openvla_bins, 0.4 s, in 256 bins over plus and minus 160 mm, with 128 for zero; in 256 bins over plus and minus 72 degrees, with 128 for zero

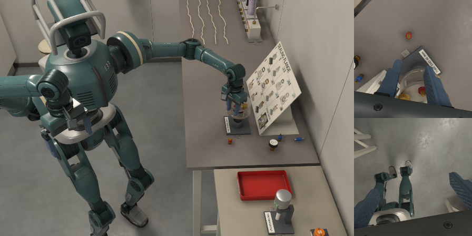R -306 66 1096, 3 73 69, -69 52 -51, 110. L 249 -35 1688, 3 72 69, -64 -51 57, 36. Base. Camera 1337, -3 -72 -69

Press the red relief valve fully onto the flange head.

128 128 128 128 128 128 255 130 186 161 129 134 133 83 128 128 128
